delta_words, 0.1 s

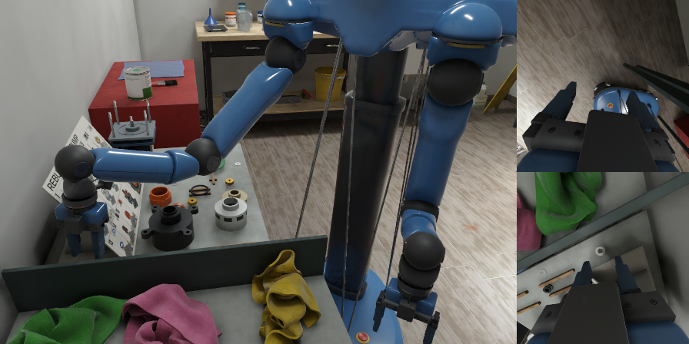R -386 610 680, -7 100 -6, -99 -6 9, 44. L 323 740 562, -4 99 -11, -86 2 51, 94. Base. Camera 724, 1 50 86, 100 -1 0

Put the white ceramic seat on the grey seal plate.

R right 2 down 51 away 1 tipaway 3 tipright 3 L right 0 B500500500
